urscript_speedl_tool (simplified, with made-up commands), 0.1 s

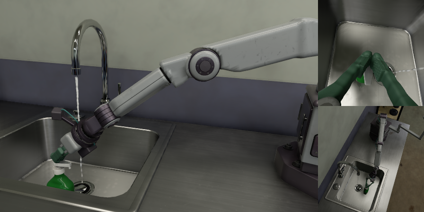R -260 338 594, -68 67 29, 38 -1 92, 0. Camera 336, 1 29 96, 100 -5 0

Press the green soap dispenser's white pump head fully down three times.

speedl(in_tool([0.043, 0.004, -0.038, 0.00, 0.05, 0.00]), a=5)
rq_move(255)
